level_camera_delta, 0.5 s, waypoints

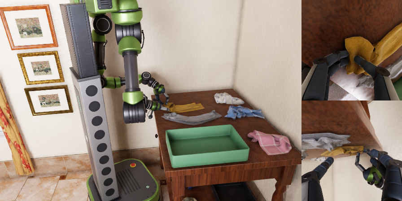R 31 719 1357, 41 56 72, -87 0 49, 90, tips 0 -54 145, 12 53 147, -12 53 147. L 62 759 1505, 32 93 -18, 81 -37 -45, 12, tips 0 14 143, 12 -16 145, -12 -15 145. Base. Camera 1542, -2 43 90, 100 5 0

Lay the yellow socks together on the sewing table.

R501500500499499501501t500500500i500500500m500500500 L504502498494500489488t500481492i500517495m500517494 B500500500
